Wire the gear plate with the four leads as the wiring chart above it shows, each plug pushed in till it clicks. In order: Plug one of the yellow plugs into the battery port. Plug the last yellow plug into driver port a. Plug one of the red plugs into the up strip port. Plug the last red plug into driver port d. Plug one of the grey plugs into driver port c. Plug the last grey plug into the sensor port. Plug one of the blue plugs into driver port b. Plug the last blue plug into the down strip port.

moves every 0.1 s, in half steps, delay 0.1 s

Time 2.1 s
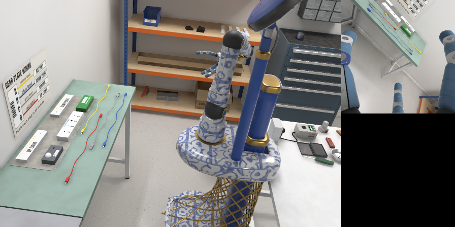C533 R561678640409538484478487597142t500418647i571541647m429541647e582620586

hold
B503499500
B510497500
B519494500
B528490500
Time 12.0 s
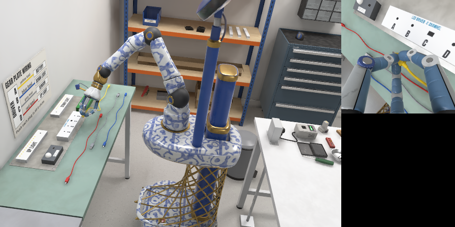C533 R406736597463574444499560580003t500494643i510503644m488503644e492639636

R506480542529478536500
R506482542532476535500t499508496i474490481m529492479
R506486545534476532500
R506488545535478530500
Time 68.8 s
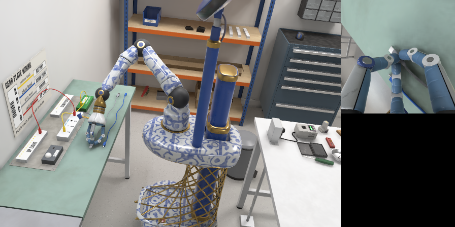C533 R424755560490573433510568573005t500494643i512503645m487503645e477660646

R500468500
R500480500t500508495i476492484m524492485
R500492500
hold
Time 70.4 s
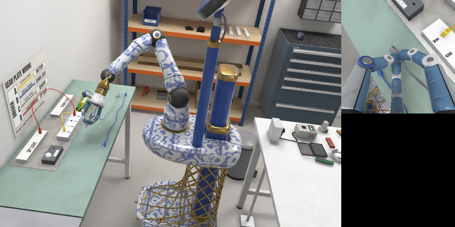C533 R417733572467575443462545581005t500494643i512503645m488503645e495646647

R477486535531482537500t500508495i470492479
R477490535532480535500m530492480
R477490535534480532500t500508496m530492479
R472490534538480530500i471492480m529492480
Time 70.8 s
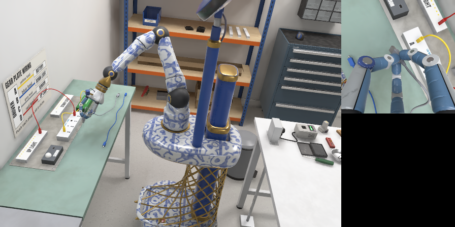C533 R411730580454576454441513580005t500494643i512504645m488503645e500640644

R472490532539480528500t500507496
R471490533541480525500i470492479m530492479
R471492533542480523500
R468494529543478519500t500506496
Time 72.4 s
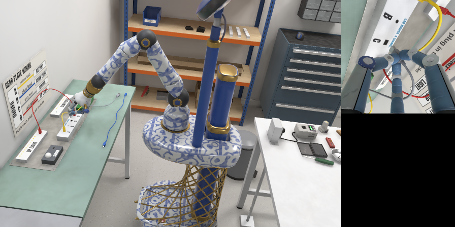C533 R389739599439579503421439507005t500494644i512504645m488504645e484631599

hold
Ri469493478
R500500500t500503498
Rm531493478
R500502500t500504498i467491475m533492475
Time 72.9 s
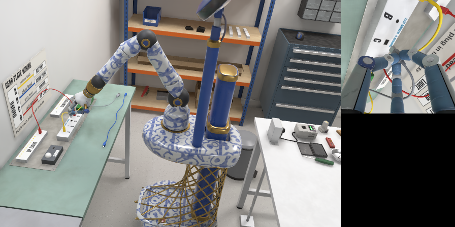C533 R389739599439579503421439507005t500494643i512504645m488503645e484631598

R499512502501502498500t500505498i466491474m534491474
R496522502501502496500i467492475m533492475e484512506
R496524502m533492476e482512488
R501518503t500504498e486508452
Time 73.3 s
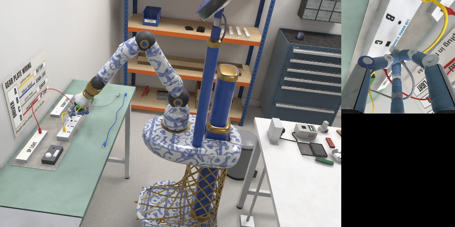C533 R389741599440580504420440508005t500494643i512504645m488503645e482632598

R502512497e491506441
R500508500e493508452
R499508502e493508467
R500508500t500503499m534493475e494506477
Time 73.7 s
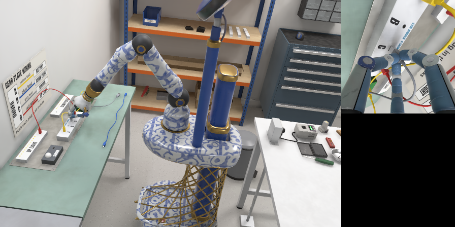C533 R389745599441580503420441508005t500494643i512504645m488503645e480634587

hold
hold
hold
R500504500
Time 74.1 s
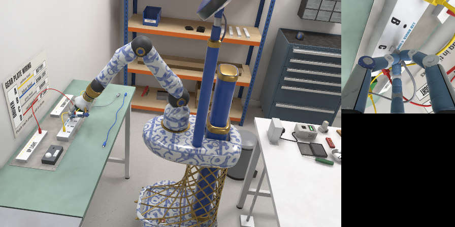C533 R389745599440580503420440508005t500494643i512504645m488504645e480635586

R500502500i467491475
R499502502
R501504503
R502506501
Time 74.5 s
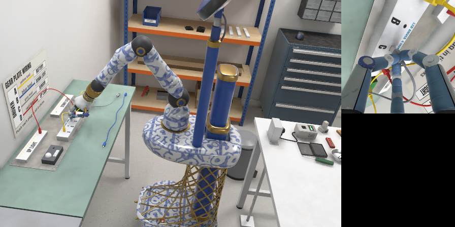C533 R389745599440580503420440508005t500494643i512504645m488504645e480634586

R498506499
hold
hold
hold
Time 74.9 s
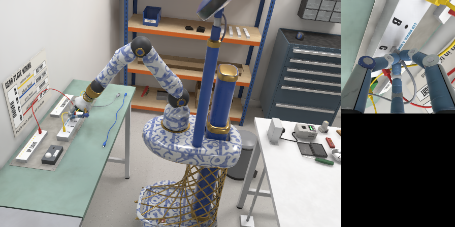C533 R389746599441580504420441508005t500494644i512504645m488504645e479635585

R497512501i466491474m535492474
R496522502m535492473
R494522501i465491473
R496520499
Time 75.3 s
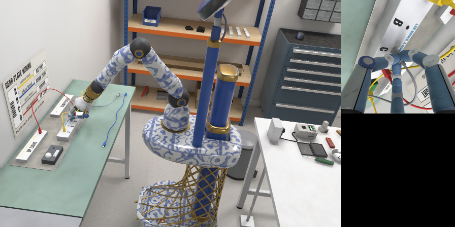C533 R389747599440580503420440508005t500495643i512504645m488504645e478636583

R496514499m535492473
R494514501t500515489i472486479m528487479
hold
hold
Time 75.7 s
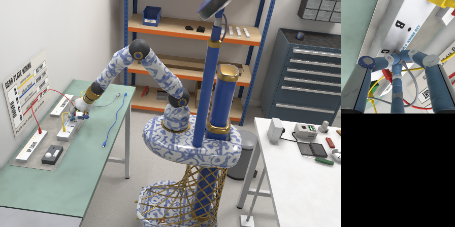C533 R389748599440580503420440508004t500495642i512504645m488504644e477637582

R497504501t500513491i472487480m528487480
R499494502i473488481m527488481
R499494502
Rt500512493m526489482
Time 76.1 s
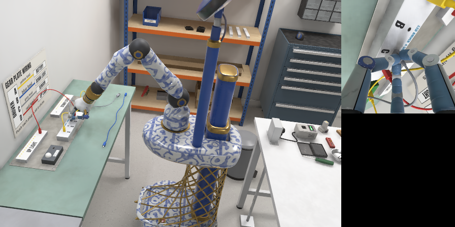C533 R389748599441581504420441508004t500496642i512503645m488503644e478637583

hold
Rt500511493i473490482
Rt500509494i479492487m520492487
R500500500t500503498i492497496m507497496
R500502500t500499500i501500500m499500500
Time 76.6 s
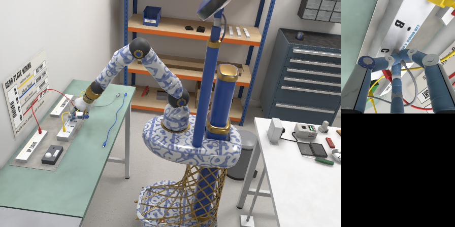C533 R389748599441581504420441508005t500495642i513503645m488503645e478636584

Rt500499500i501501500m499501500
R499502502t500498500i501501500m499501500
Rt500497500i501501499m499501499
Ri502501500m498501500
Rt500497501i502501500
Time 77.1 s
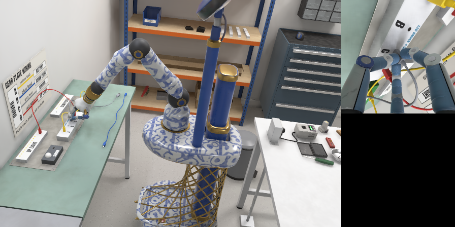C533 R389748599441580503420441508009t500493642i515504645m485504645e478637583

Rt500499500i501501500m499500500
R503494499t500496501i501502500m500501500
R510484499t500493502i501503501m499503501
R520472499t500492503i501503501m499504501
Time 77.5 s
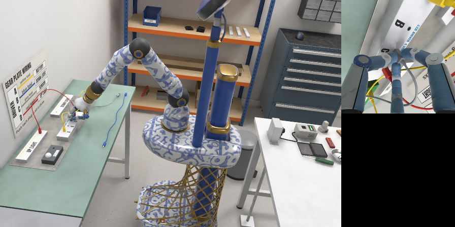C533 R389747599441580504420441508014t500489643i517506645m484505645e478636583

R528464497t500493503i501503502m498504502
R531464497t500495502i500502501e542468559
R528464497e544472586
R523464498i500501500e541480575
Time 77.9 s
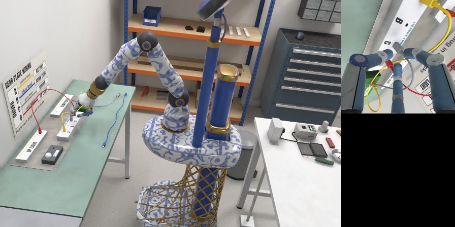C533 R395739599441580504420441508024t500481646i518509647m483509647e486630591

R520466499m500501500e538484547
R523474508508496498500t500497500i502502500m498502500e533486519
R524486528521490497500e524488499
R523492544532486495500e519490493
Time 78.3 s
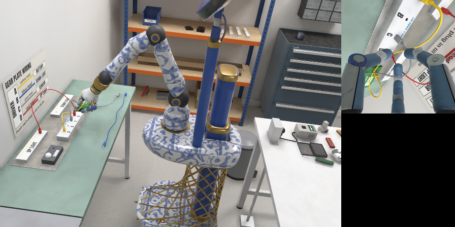C533 R400733601441580507420441503027t500479646i518511647m482511647e494626601

R526490555542484492500e518492495
R530488563547482488500
R532488564549480484500
R531492566548480479500
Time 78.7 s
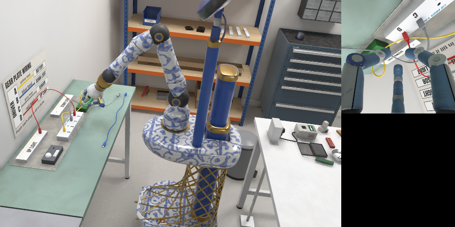C533 R407730615445579527417452471030t500477646i519511647m480511647e499624600

R531496566545482475500
R530498568544482469500
R530502568541482467500
R531506566539484463500
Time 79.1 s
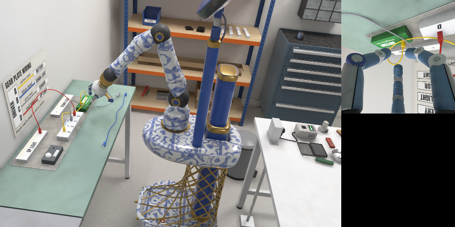C533 R414730631456578545416483448030t500477646i519512647m480511647e499624601

R531508566535484458500
R529512565531484456500
R528514566527484456500
R527518564522484452500
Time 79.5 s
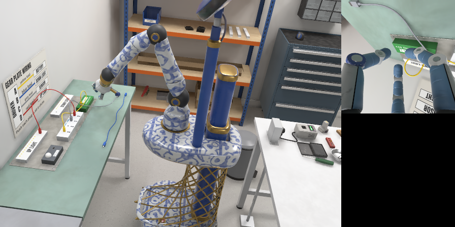C533 R420732643472577558423518439030t500477646i519512647m480511647e495626603

R527520561519484450500
R527522564514484449500
R526524563510484449500
R525526560507484450500
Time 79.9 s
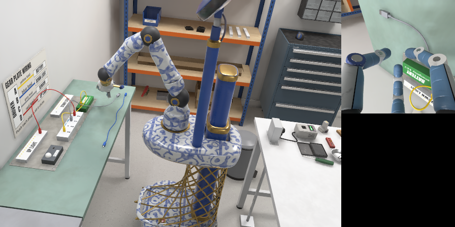C533 R427736658493576565445551435030t500477646i519512647m480511647e488630608

R525526557503486449500
R522524553499488454500
R519520544497490462500e476528537
R513512528497492476500
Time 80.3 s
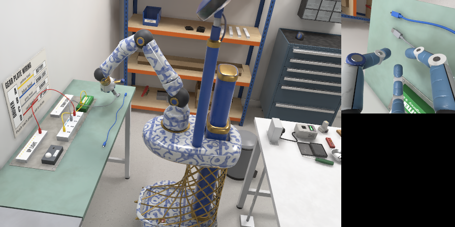C533 R433742671516574566476568430030t500477646i519512647m480511647e479638618

R506506513498496489500
hold
hold
R504508512
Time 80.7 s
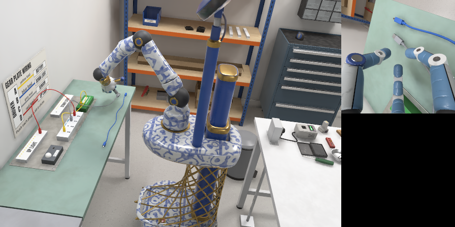C533 R433743672518573565481568429030t500477646i519512647m480511647e478640619

R508518527502502501500
R510526535
R511528538
R512530537500502500500
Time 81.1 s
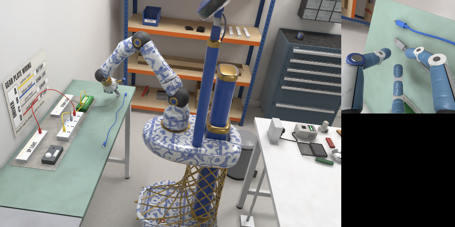C533 R435747678519573566480568430030t500477646i519512647m480511647e477642622

R511532534
R510532525
R506530516
R503522507
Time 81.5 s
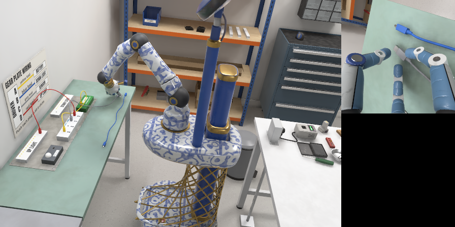C533 R437755685520573565479568430030t500477646i519512647m480511647e474647626

R501518503
R500512500
R500510500t500502500i497499500m502499500
Rt500504500i496499500m504499500
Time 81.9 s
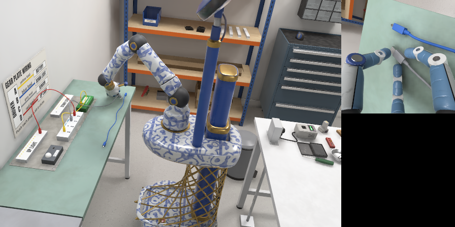C533 R437757685519573566479568430028t500477646i519510646m481509646e472648627

R500508500
Rt500504500i496500501m504500501
R502506501t500504500i496501501m503501501
R502506501t500504500i496501501m504501501
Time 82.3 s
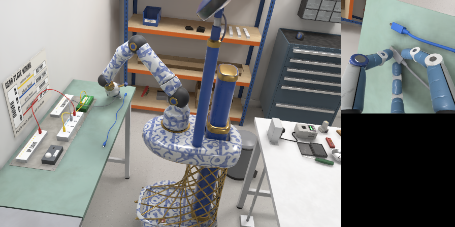C533 R437758685519573566479568430018t500482646i515506646m485506646e472649627

R502508501t500504500i500503501m500503501
Rt500504501
R502508501t500504501
R502508501t500500499i498503500m502503500
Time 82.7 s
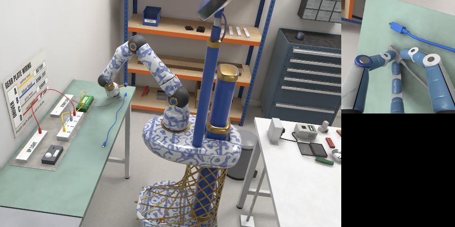C533 R437758685519573566479568430012t500487647i514504646m486504646e472649627

Rt500506496i489498496m510498496
R502498501t500513492i481494490m519494490
R502484501t500517490i476491486m524491486
R502472501t500513492i477491485m524491485
R500468500t500508495i476491484
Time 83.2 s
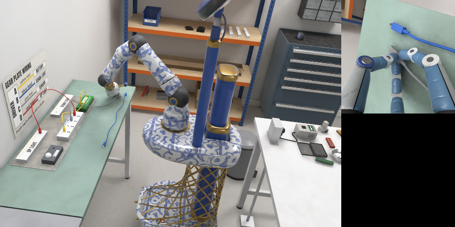C533 R437757685519573565479568430006t500494643i513503645m487503645e473648626

R500466500t500507496m524491484
R500468500
R500480500t500506497i475491484m525492484
hold
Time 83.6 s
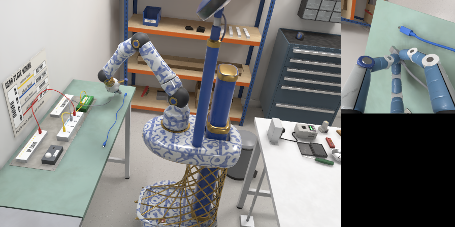C533 R437750685519573565479568430005t500495642i512503645m487503645e476644625

Ri475492484
hold
R499496497t500507496i473491482m527491482
R496484481t500508495i472491480m529491480
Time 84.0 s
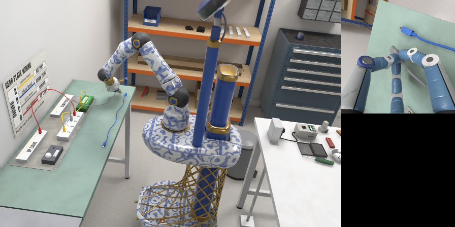C533 R437749685519573565479568430005t500495642i512503645m487503645e476644625

R490472460501502503500i471491480
R487462443503504514500t500508496
R485458432505506525500i471491479
R481456416505510537500
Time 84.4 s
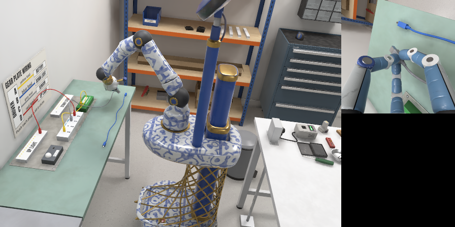C533 R435742674513573567471567432004t500495642i512503645m488503645e480637618

R477460401502512544500t500507496i470491479m530491479e542458451
R476466391499512545500e543464454
R476476388496512545500m530492479
R472484386491512547500t500506497i470491478
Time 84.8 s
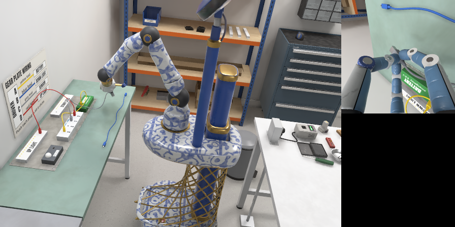C533 R430735654496574567447555435004t500495642i512503645m488503645e487631609

R472488386489514546500i469491478
R474492384485514545500
R474494387481512543500t500505497i469492478
R474494387478512541500m531492478
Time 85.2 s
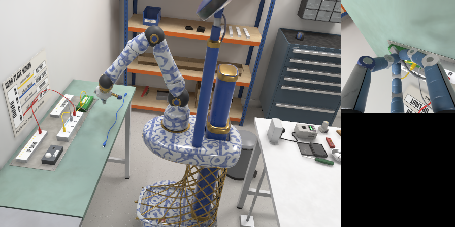C533 R424732628476575561426527438004t500495643i512503645m488503645e493627600

R474494384475514538500t500505498
R474494384471514536500t500504498
R474494384470514535500m530492479
R474494384466514533500t500504498
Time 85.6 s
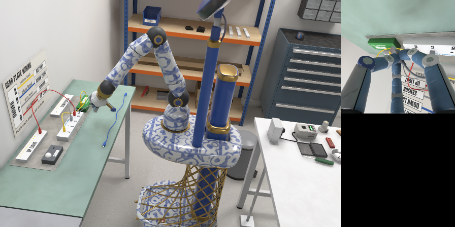C533 R417731603460577550417493444005t500495643i512503645m488503645e495625594

R471494387464514529500m531492478
R471492387462514525500t500503499
R471492387460514524500
R466492389460514521500e482510488
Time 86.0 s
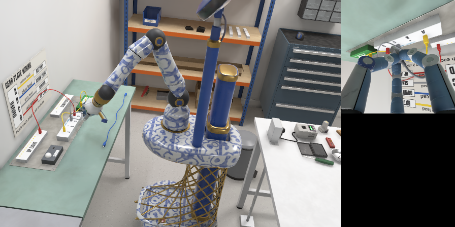C533 R410729574447578532417459463005t500494643i512503645m488503645e494626587

R460494390459514518500t500503499i469492477
R447492395457514515500
R436492405456514512500
R425496429458512508500i468493477
